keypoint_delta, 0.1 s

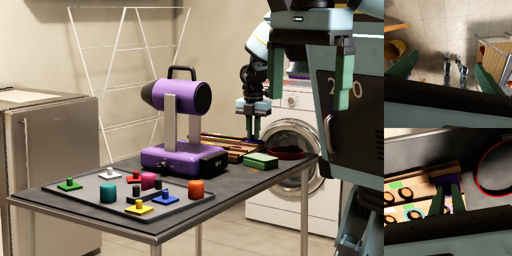R 208 427 1979, 2 100 5, 87 1 -50, 15. L 162 124 839, 0 100 0, -61 0 79, 110. Base. Camera 483, 0 20 98, 100 0 0

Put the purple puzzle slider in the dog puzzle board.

R503504504500500490491500496 L500500500 B500500500
